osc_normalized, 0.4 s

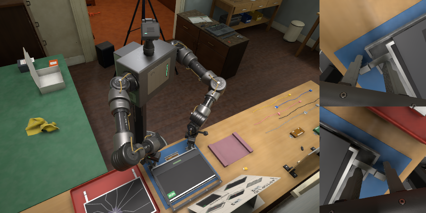R 326 -297 28, 3 -1 -100, -94 -34 -2, 40. L 444 -20 29, 2 0 -100, 41 -91 1, 39. Base. Camera 711 -778 1210, -40 56 -73, 78 62 4

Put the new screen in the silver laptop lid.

[0.002, 0.001, -0.065, 0.000, 0.000, 0.000, 0.43, -0.005, 0.002, -0.063, -0.006, 0.015, -0.005, 0.45, 0.000, 0.000, 0.000]
